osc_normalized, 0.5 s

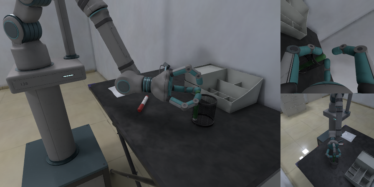R 629 521 873, 70 71 -2, 63 -61 47, 36, tips 0 -28 161, 24 13 161, -24 14 161. Camera 1011 77 1129, -80 42 -43, 48 88 -4

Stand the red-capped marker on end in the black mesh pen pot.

[-0.315, -0.253, 0.268, -0.240, 0.019, 0.036, 0.55, 0.000, 0.000, 0.000, 0.000, 0.000, 0.000, 0.000, 0.000, 0.000]
